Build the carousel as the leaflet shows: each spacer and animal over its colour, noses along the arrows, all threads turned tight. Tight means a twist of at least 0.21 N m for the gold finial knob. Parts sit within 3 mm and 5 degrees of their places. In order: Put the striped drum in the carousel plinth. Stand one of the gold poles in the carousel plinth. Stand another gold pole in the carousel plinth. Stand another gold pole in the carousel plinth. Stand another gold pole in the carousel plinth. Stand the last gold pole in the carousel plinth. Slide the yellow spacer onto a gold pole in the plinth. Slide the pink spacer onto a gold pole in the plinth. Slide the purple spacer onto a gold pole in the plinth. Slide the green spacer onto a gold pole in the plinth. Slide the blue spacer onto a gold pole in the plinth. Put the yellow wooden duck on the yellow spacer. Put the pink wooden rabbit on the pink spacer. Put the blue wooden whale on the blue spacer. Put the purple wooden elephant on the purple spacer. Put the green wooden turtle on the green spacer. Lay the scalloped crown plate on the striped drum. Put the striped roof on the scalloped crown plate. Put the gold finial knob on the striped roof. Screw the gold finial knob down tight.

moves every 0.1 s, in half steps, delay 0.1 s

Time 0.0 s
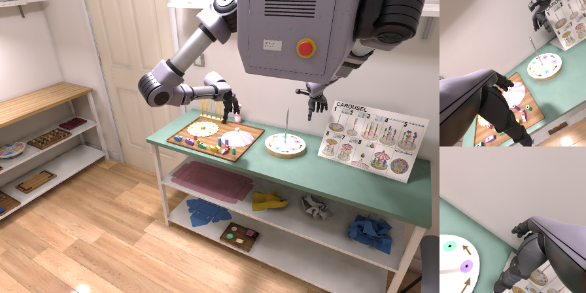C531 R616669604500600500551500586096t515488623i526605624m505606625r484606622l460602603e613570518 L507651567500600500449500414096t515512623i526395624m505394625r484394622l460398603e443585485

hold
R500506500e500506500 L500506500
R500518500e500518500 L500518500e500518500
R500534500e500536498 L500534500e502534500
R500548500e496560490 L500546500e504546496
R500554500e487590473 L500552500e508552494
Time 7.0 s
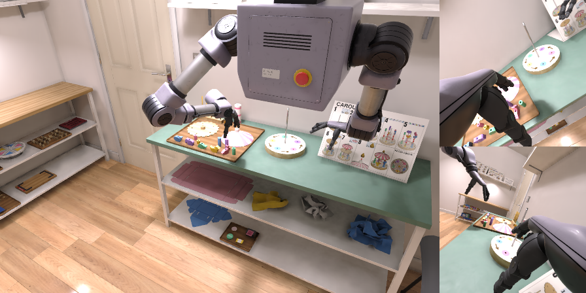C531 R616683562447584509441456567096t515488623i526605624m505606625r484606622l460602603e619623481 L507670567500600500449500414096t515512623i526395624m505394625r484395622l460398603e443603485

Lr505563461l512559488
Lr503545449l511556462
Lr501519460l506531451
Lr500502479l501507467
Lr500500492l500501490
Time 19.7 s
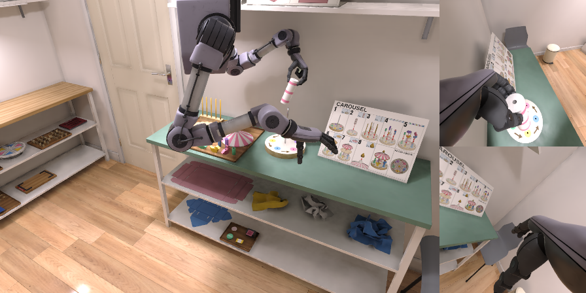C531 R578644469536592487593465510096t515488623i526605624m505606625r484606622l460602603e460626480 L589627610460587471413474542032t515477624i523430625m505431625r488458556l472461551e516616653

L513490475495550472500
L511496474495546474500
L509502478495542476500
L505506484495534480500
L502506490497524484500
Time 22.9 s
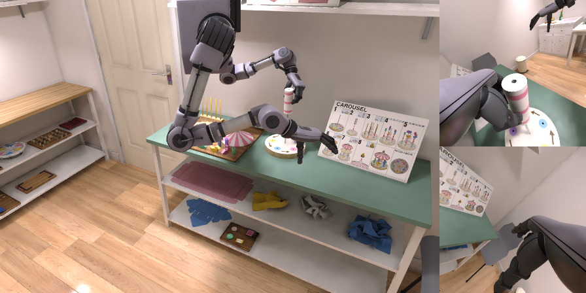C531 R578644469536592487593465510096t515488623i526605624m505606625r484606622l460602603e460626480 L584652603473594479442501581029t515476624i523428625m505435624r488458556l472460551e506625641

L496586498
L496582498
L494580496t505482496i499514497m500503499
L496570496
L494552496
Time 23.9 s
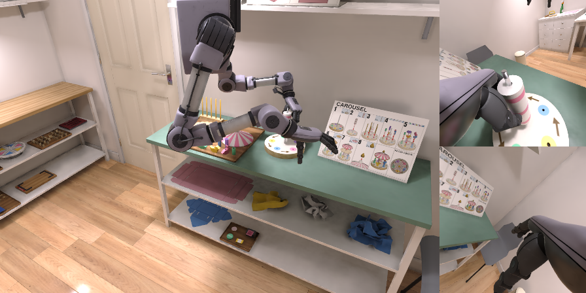C531 R578644469536592487593465510096t515488623i526605624m505606625r484606622l460602603e460626479 L584682603473594479442501581032t513478624i523429625m505435624r488457556l472460550e505630629

Lt501500500i500498500m500499500
Lt501501500i500496500m500497500
Lt501505500i501493500m500490500r500501503l500501503
Lt502508500i501493500m500486500r500502506l500501504
Li500496500m500490500r500503507l500501504
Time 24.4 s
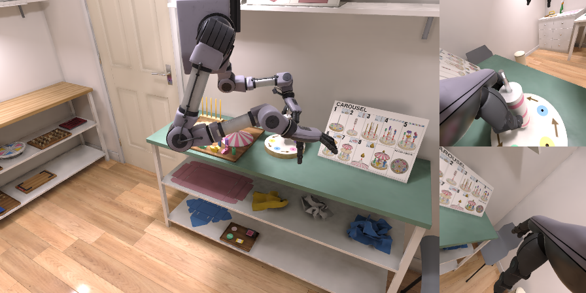C531 R578644469536592487593465510096t515488623i526605624m505606625r484606622l460602603e460626479 L583682603473594479442501581039t514481624i523424625m505429624r488458556l472460551e504630628

Lt501503501m500496501r500501506l500501505
Lr500500504l500501504
L502498502r500500503l500501504
L508480506t500499500
L512456508t500497500i500501500m500502500
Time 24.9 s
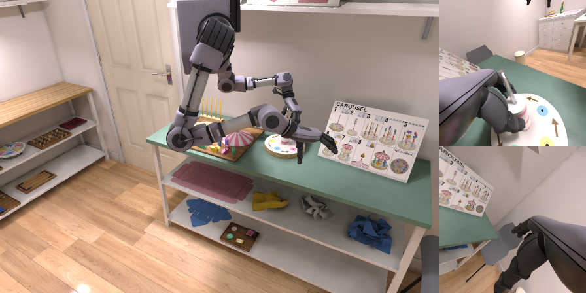C531 R578644469536592487593465510096t515488623i526605624m505606625r484606622l460602603e460626479 L583682603473594479442501581052t515487625i523420625m505420625r489460565l473462558e504630629

L516432509500508500500t500494500i500505500m500505500
L514416509500518502500t500491500i499508500m500508500
L502398508500532502500t500489500i499511500m500510500
L482390509500544500500t500496500i500504500m500505500
L451400520500552500500t500496500i500504500m500505500
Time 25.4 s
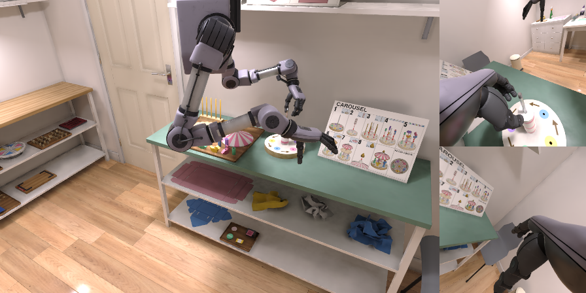C531 R578644469536592487593465510096t515488623i526605624m505606625r484606622l460602603e460626479 L586663605470594483453501588036t515478625i523428625m505428625r489460566l473462559e511627635

L427424535498552502500t500498499i500501500m500502499
L404456546498554504500t501491498i500505500m500505499r500500498l500500499
L392488552500554504500t500498500i500502500m500501500r500500501l500500501
L388510555500554504500t500497500m500502500r500499500l500501500
L393520560498552502500t499503501m500499501r500500501l500500501
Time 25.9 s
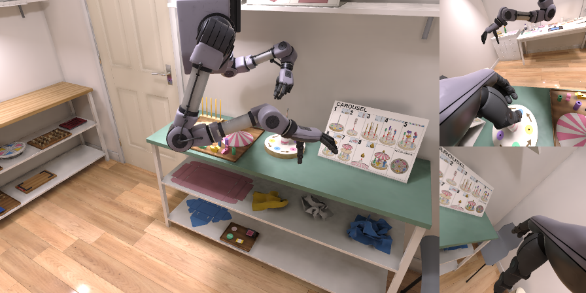C531 R578644469536592487593465510096t515488623i526605624m505606625r484606622l460602603e460626479 L565646615467594500500500600022t516471624i522433625m505434625r489460565l473462559e506616655

L395526566498552502500
L401528572500552504500t500502500m500499500
L407530578500552502500
L415532583500552502500
L418536591500554502500
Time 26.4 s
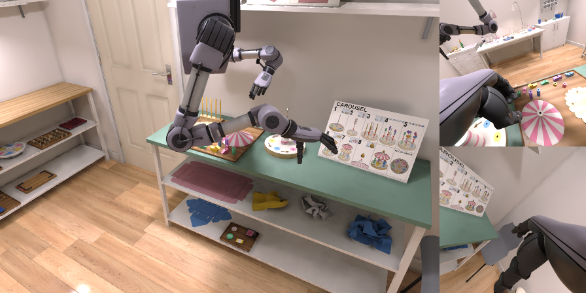C531 R578644469536592487593465510096t515488623i526605624m505606625r484606622l460602603e460626479 L538653634470594515547501588025t515473624i522433625m505433625r489460566l473462560e491600672

L426538591500552502500
L432538593500552502500
L434542597500550500500
L436550593500536500500
L436558591502522500500
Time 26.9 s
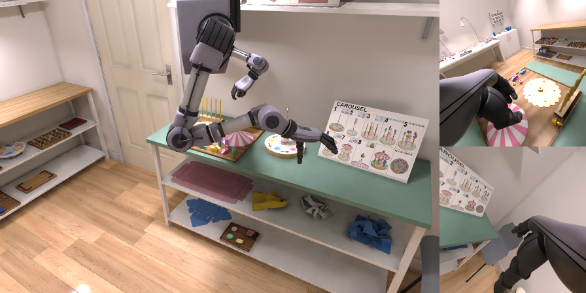C531 R578644469536592487593465510096t515488623i526605624m505606625r484606622l460602603e460626479 L518663659480594527583502556026t515474624i522433625m505433625r489460566l473462560e482584680

L439566580502510500500
L439576572
L444578554
L450576540
L461564522
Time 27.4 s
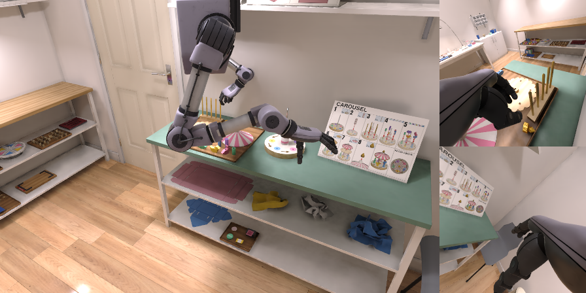C531 R578644469536592487593465510096t515488623i526605624m505606625r484606622l460602603e460626479 L501682680482594529588502548026t515474624i522433625m505433625r489460566l473462560e472588676

L474548511
L486526503
L496508500
hold
hold
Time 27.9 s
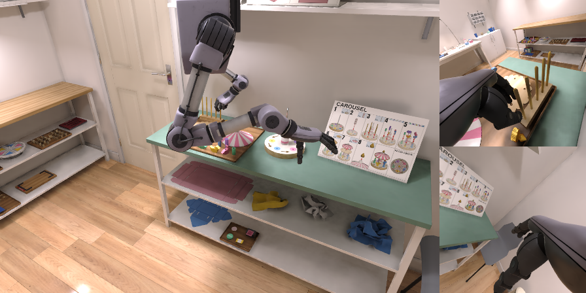C531 R578644469536592487593465510096t515488623i526605624m505606625r484606622l460602603e460626479 L495692684482594530588502548026t515474624i522433625m505433625r489460566l473462560e468597668

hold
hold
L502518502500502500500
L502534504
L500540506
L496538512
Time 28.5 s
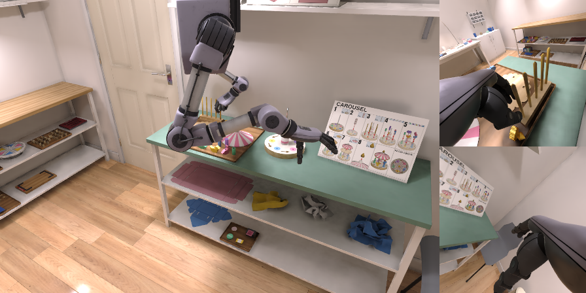C531 R578644469536592487593465510096t515488623i526605624m505606625r484606622l460602603e460626479 L495696684482594530588502547026t515474624i522433625m505433625r489460566l473462560e468602664

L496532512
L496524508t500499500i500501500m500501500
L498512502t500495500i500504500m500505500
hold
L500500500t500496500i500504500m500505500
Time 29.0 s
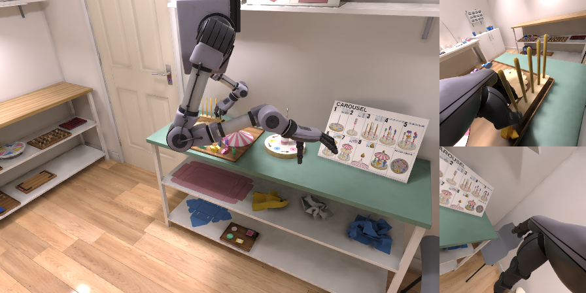C531 R578644469536592487593465510096t515488623i526605624m505606625r484606622l460602603e460626479 L494703686482594530588502547023t515472624i522434625m505434625r489460566l473462560e470608658

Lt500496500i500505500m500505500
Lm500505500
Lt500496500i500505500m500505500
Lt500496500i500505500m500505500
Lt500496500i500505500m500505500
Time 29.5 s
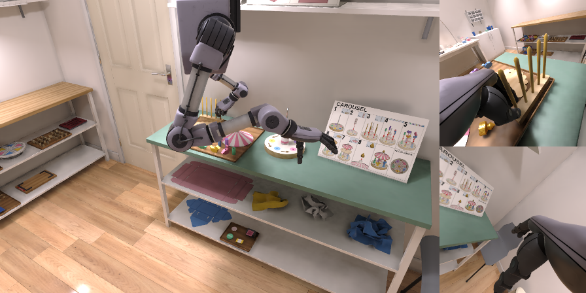C531 R578644469536592487593465510096t515488623i526605624m505606625r484606622l460602603e460626479 L494703686482594530588501547010t515466624i522441625m505442625r489460566l473462560e470608658

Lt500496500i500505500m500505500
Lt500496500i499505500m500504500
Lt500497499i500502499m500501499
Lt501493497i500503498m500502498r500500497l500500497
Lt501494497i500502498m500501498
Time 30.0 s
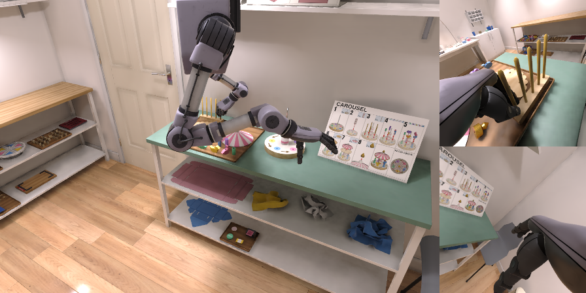C531 R578644469536592487593465510096t515488623i526605624m505606625r484606622l460602603e460626479 L494703686482594530588502547002t515463625i521445626m505448626r489460566l473462560e470608658

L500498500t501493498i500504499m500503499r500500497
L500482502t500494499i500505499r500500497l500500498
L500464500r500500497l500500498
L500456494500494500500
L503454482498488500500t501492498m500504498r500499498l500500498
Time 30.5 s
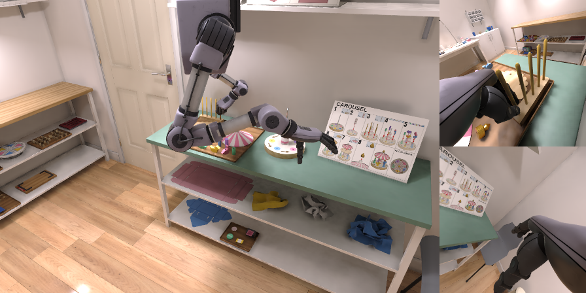C531 R578644469536592487593465510096t515488623i526605624m505606625r484606622l460602603e460626479 L494699686483594530588501547001t515462624i521445626m505447625r489460561l473462556e469604662

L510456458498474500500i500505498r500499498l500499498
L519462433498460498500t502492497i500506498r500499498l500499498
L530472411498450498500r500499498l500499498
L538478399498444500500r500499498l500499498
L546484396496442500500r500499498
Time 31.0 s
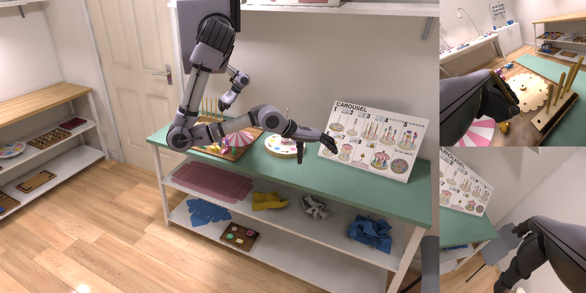C531 R578644469536592487593465510096t515488623i526605624m505606625r484606622l460602603e460626479 L498689672476594524572500569000t515461624i521445626m505449625r488459558l473461553e470592672

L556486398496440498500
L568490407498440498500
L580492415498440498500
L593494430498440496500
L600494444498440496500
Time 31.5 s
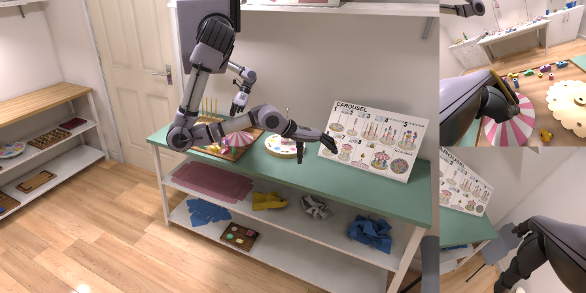C531 R578644469536592487593465510096t515488623i526605624m505606625r484606622l460602603e460626480 L514685646468595508526500597000t515461624i521445626m505449624r488458556l472461551e473595671

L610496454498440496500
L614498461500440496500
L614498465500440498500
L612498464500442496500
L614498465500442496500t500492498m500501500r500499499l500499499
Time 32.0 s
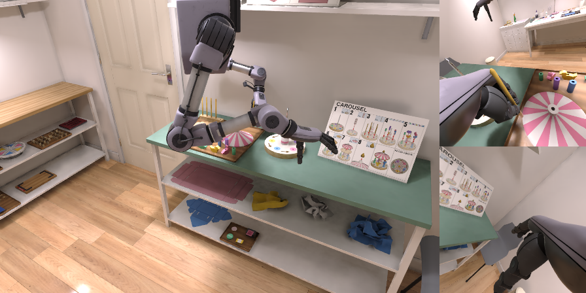C531 R578644469536592487593465510096t515488623i526605624m505606625r484606622l460602603e460626480 L543684633470595491471500596000t515461624i521445626m505449624r488458556l472461551e480605666

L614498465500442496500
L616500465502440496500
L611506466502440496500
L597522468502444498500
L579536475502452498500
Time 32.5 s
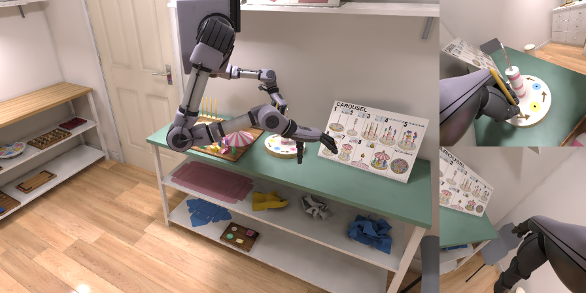C531 R578644469536592487593465510096t515488623i526605624m505606625r484606622l460602603e460626480 L573684624480596478426500568000t515461624i521445626m505449625r488457555l472460551e488619651

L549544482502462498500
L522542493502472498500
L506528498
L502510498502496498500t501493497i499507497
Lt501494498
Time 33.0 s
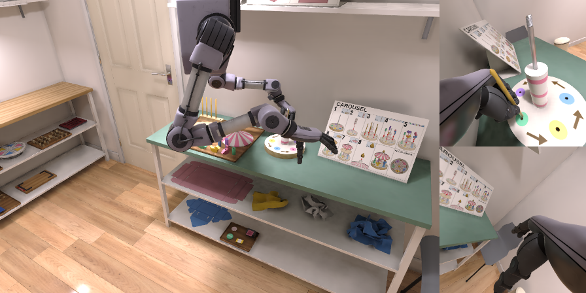C531 R578644469536592487593465510096t515488623i526605624m505606625r484606622l460602603e460626479 L585693620488596474409500542000t515461624i521445626m505449625r488457555l472460551e492627637

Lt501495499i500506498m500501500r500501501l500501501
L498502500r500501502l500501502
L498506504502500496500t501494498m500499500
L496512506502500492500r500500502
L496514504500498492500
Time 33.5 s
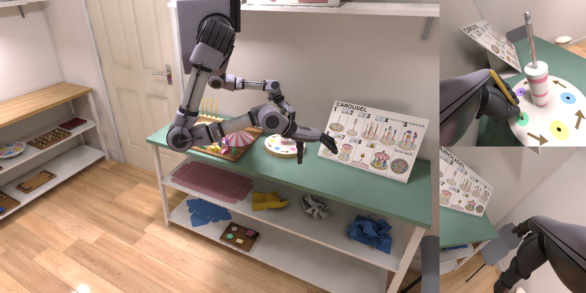C531 R578644469536592487593465510096t515488623i526605624m505606625r484606622l460602603e460626479 L585694620490596475409501542000t515462625i521445626m505449625r488458557l472461552e491627636

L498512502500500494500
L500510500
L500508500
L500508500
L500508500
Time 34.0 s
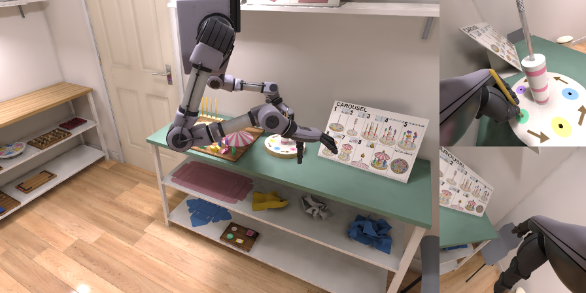C531 R578644469536592487593465510096t515488623i526605624m505606625r484606622l460602603e460626479 L585697621494597476409505542000t515462624i521445626m505448625r488458558l472461552e490627636

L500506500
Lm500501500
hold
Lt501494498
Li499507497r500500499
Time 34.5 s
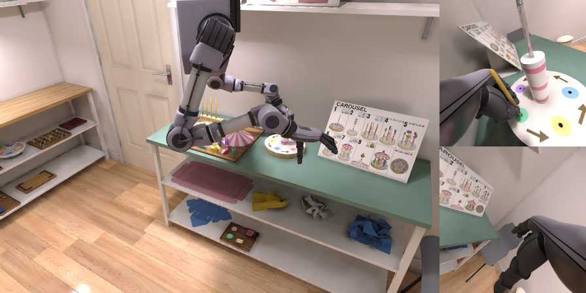C531 R578644469536592487593465510096t515488623i526605624m505606625r484606622l460602603e460626479 L585698621494597476409505542000t515462624i521445626m505448625r488458558l472461552e490628635

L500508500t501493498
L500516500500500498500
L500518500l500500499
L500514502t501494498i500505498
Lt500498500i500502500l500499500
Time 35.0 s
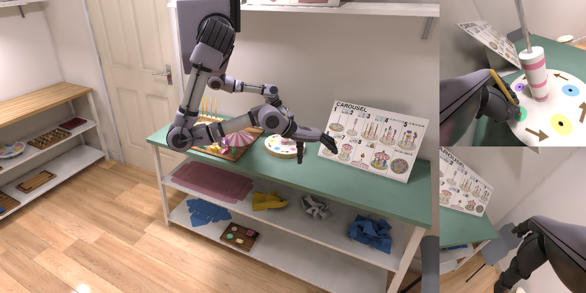C531 R578644469536592487593465510096t515488623i526605624m505606625r484606622l460602603e460626479 L585701620494597476410505542000t515462624i521446625m505449625r488458557l472461552e491628634

Lt500501500i500499500m500499500l500500501
hold
Li500499499m500498500
Lt500501500i500499500m500498500
Lt500503500i500497500m500496500
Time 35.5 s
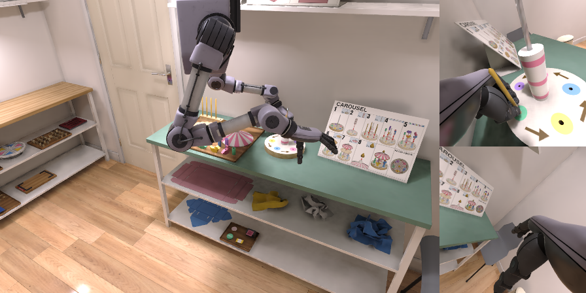C531 R578644469536592487593465510096t515488623i526605624m505606625r484606622l460602603e460626479 L585702621494597476409505542003t515463624i521444625m505447625r488458557l472460553e491628634

Lt500508500i501492500m500491500r500501503l500501502
Lt500506500i501494500r500501505l500501504
Lt500503500m500494500r500501505l500501504
Lr500501505l500501504
Lr500501504l500501503
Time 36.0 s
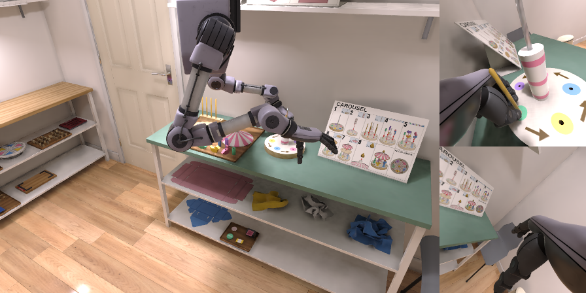C531 R578644469536592487593465510096t515488623i526605624m505606625r484606622l460602603e460626479 L585702621495597476409505542017t515470624i522437625m505439625r488459562l473462556e491628634

L500496500
L502478504
L504458512t500501500i500498500m500498501r500500501
L511438520t500504500i500496500m500495501
L511428524
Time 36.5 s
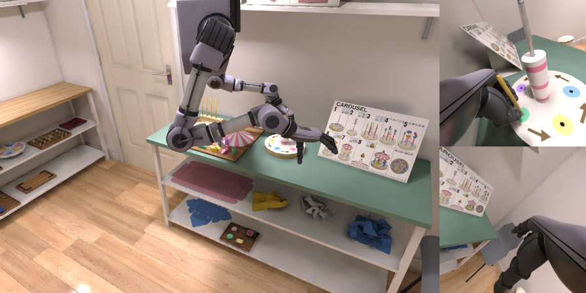C531 R578644469536592487593465510096t515488623i526605624m505606625r484606622l460602603e460626479 L585697622495597476409505542017t515469624i522437625m505438625r489460566l473462559e490627637

L491426534i500497500
L456438540
L419454535
L393474522498502500500
L388488509498514500500
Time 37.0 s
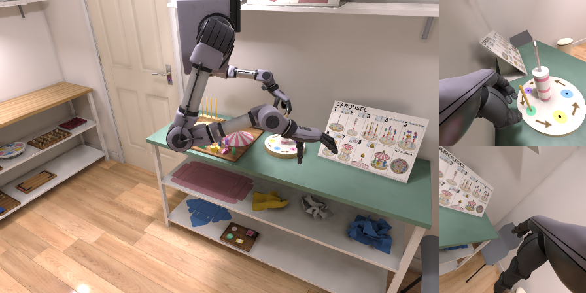C531 R578644469536592487593465510096t515488623i526605624m505606625r484606622l460602603e460626479 L577680631495597477409505542026t515473624i522433625m505433626r489460566l473462559e480613657

L398492508498530502500
L422496507498544504500
L432498507498554504500
L436498507498558504500
L440496510498558504500
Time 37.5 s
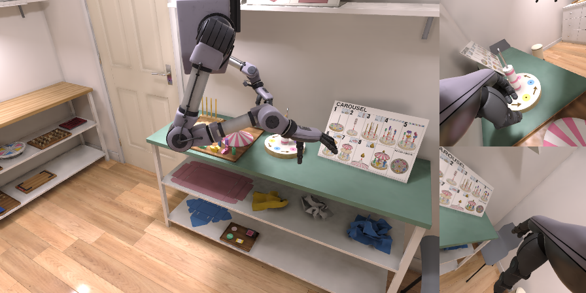C531 R578644469536592487593465510096t515488623i526605624m505606625r484606622l460602603e460626479 L552678633486597479426504568026t515473624i522433625m505433626r489460566l473462559e476588676

L440498510498558504500
L437498511498558504500
L437498511500558506500
L437496515500560506500
L441496516500558504500
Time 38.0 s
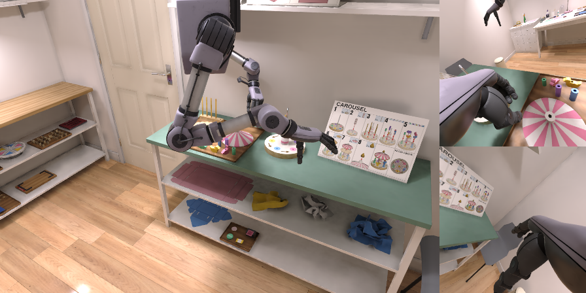C531 R578644469536592487593465510096t515488623i526605624m505606625r484606622l460602603e460626479 L534677635474596489472504596026t515473624i522433625m505433626r489460566l473462559e480583680

L441498520502556504500
L439498522502558504500
L441498524502558504500
L443498528502558504500
L443498530502560504500
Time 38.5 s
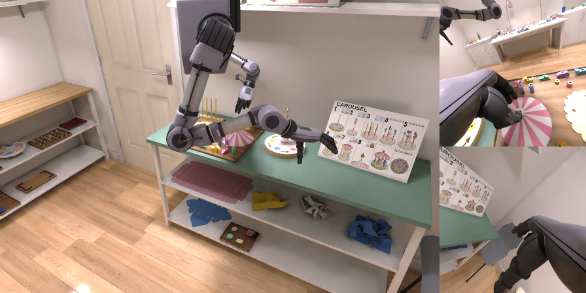C531 R578644469536592487593465510096t515488623i526605624m505606625r484606622l460602603e460626479 L518676641470595505525502597026t515473624i522432625m505433626r489460566l473462559e478586678

L447496534504558502500
L446496538504558502500
L450498544504558502500
L452502548504558502500
L449508562504550502500
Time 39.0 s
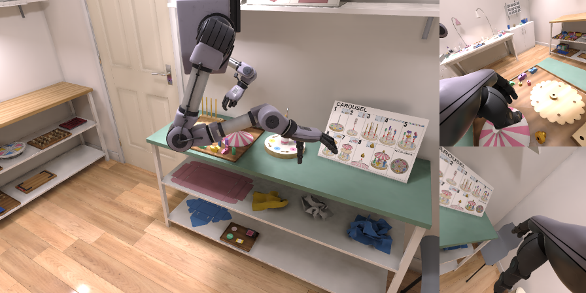C531 R578644469536592487593465510096t515488623i526605624m505606625r484606622l460602603e460626479 L504675651476594522571501571026t515473624i522432625m505433626r489460566l473462559e470589674

L445518576502538502500
L448532592502522502500
L458546596
L472552589
L483552577
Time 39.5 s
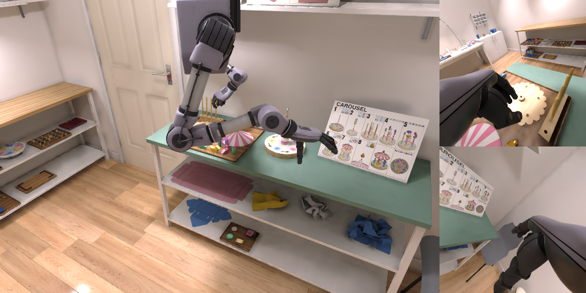C531 R578644469536592487593465510096t515488623i526605624m505606625r484606622l460602603e460626479 L491682673482594530588502548026t515473624i522432625m505433626r489460566l473462559e466583675

L490546560
L496534540
L499520520
hold
L500500500
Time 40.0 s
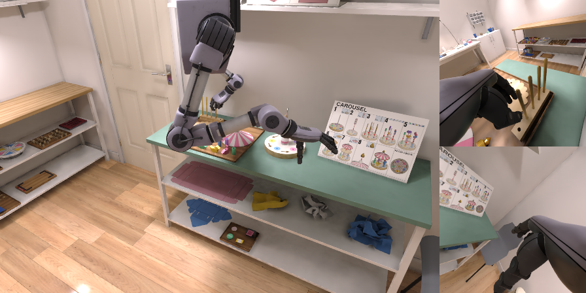C531 R578644469536592487593465510096t515488623i526605624m505606625r484606622l460602603e460626479 L488692687482594530588502548026t515473624i522432625m505433626r489460566l473462559e465592670

hold
L502502502
L502516506
L502530512
L500538512
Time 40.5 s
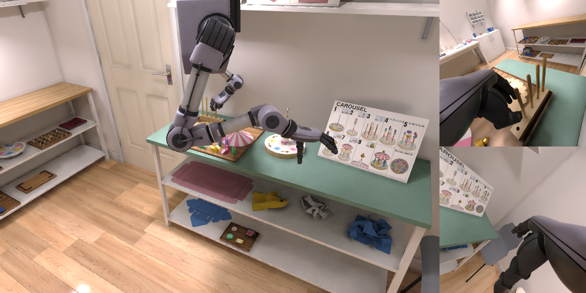C531 R578644469536592487593465510096t515488623i526605624m505606625r484606622l460602603e460626479 L488694688482594530588501548026t515473624i522432625m505433626r489460566l473462559e465594669

L496538512
L494532510
L496524508t500498500i500502500m500503499
L498512504t500494500i500505500m500506499
hold
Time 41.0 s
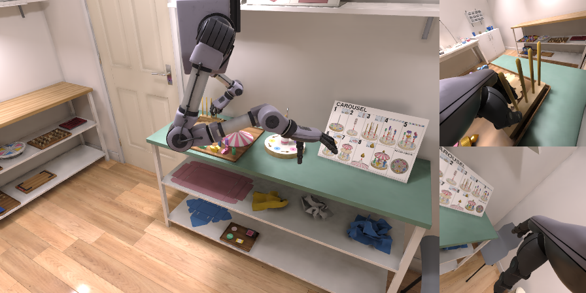C531 R578644469536592487593465510096t515488623i526605624m505606625r484606622l460602603e460626479 L487703691482594530588502548025t515473624i522433625m505433626r489460566l473462559e467604662

Lt500495500i499505500m500505500
Lt500496500i499505500m500504500
Lt500496500i499505500m500504500
Lt500496500i499506500m500505500
Lt500496500i499506500m500504500
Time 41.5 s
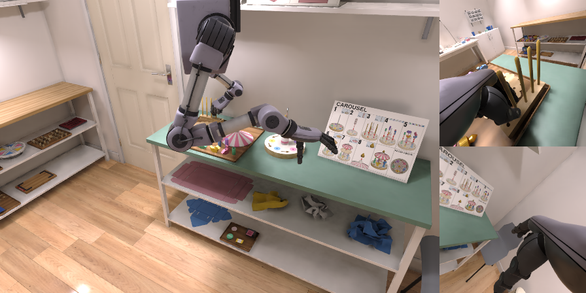C531 R578644469536592487593465510096t515488623i526605624m505606625r484606622l460602603e460626479 L487703691482594530588501548008t515465624i521441626m505442625r489460566l473462559e467604662

Lt500496500i499506500m500505500
Lt500495500i499505499m500505500
Lt500499499i500502499m500501500
Lt501494498i500504499m500501499r500500499
Lt501490496i500505498m500502498r500500497l500500498
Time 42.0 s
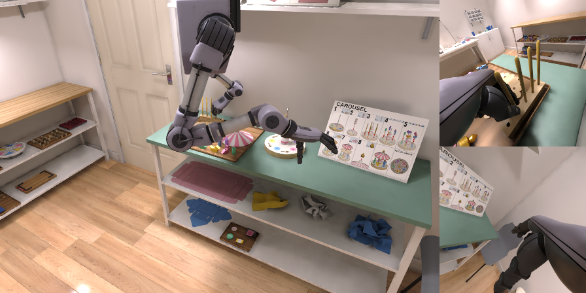C531 R578644469536592487593465510096t515488623i526605624m505606625r484606622l460602603e460626479 L487703691482594530588501548002t515463625i521446626m505446626r489460566l473462559e467604662

Lm500503498
L500498500i500505498m500504498r500500497l500500497
L500482500m500505498r500500497
L500464500t501492498l500500498
L500460492498502500500r500500497l500500498
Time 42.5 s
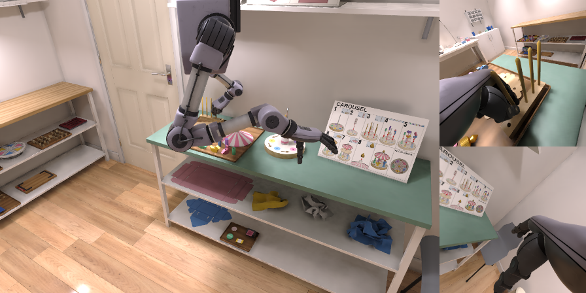C531 R578644469536592487593465510096t515488623i526605624m505606625r484606622l460602603e460626479 L487702691482594530588501548000t515461624i521447625m505445625r489460562l473462556e467602663

L505470476494502502500
L512482448488504504500r500499497l500499498
L521490425482506503500
L540490410476506497500
L562488408476506493500r500499498l500499498
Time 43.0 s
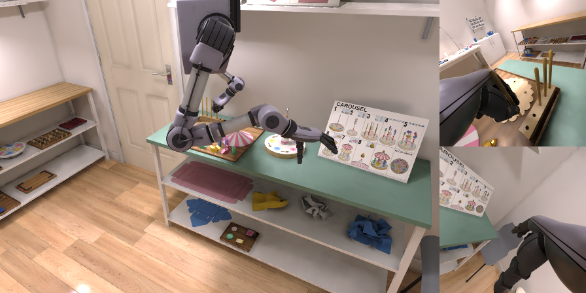C531 R578644469536592487593465510096t515488623i526605624m505606625r484606622l460602603e460626479 L490695680482596523589506544000t515461624i521447625m505446625r488459558l473462553e465597666

L580484415477506487500
L591482424477506481500
L595478436479504477500
L599476440479504475500r500499499l500499499
L598474444479504473500
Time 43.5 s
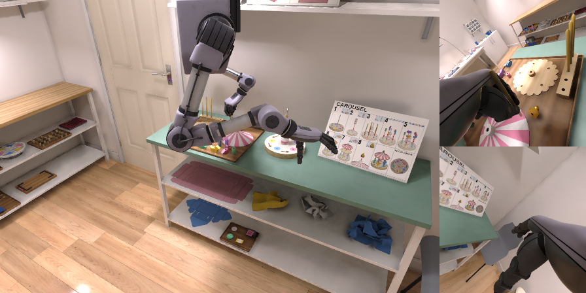C531 R578644469536592487593465510096t515488623i526605624m505606625r484606622l460602603e460626480 L512690658497600503592502538000t515461624i521447625m505446625r488458556l472461551e469603663

L600470444481502473500
L600468446481502471500
L600468450481500471500
L602466454483496471500
L604466456487492471500
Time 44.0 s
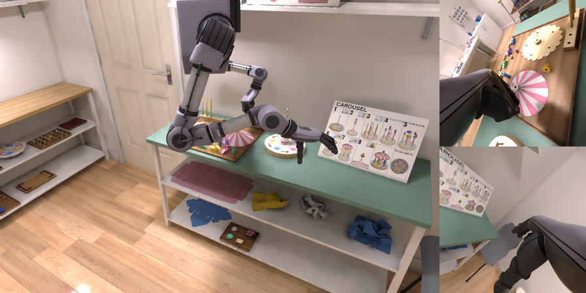C531 R578644469536592487593465510096t515488623i526605624m505606625r484606622l460602603e460626480 L540682642522596486592484537000t515461624i521447625m505446625r488457555l472460551e478607663

L604472460491486476500
L609476466493478478500
L615482471495466484500
L615490473496454490500
L612494464496448500500
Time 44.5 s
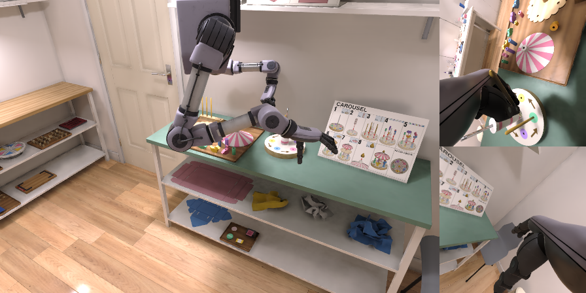C531 R578644469536592487593465510096t515488623i526605624m505606625r484606622l460602603e460626480 L571674632545588485578470554000t515461624i521447625m505446625r488457555l472460551e491616655

L606498454494446508500
L586508441491450520500
L565518429489454530500
L545532422490460540500m500506497
L529546421496466546500
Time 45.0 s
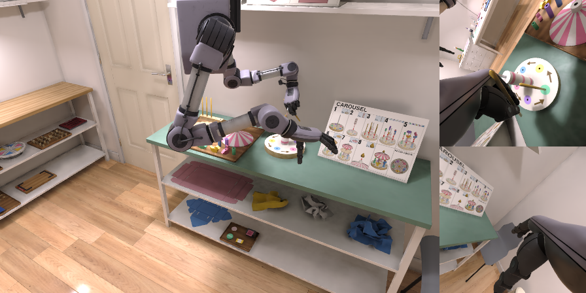C531 R578644469536592487593465510096t515488623i526605624m505606625r484606622l460602603e460626480 L596675619537593498548483586000t515461624i521447625m505446625r488457555l472460551e514627632

L509554416502474550500
L491556416506480550500
L477550417508488546500
L471540421510494540500
L473526437509498530500
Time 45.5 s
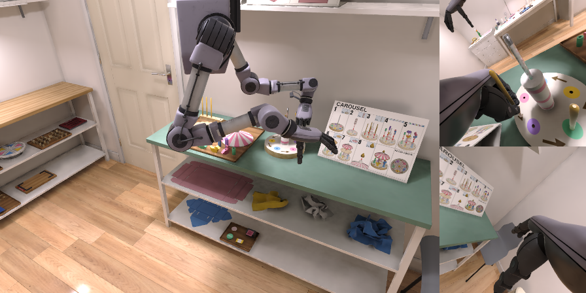C531 R578644469536592487593465510096t515488623i526605624m505606625r484606622l460602603e460626480 L596690597491600503531499595000t515461624i521447625m505446625r488457555l472460551e534626607

L478516453507500522500
L487508475504500512500
hold
hold
hold
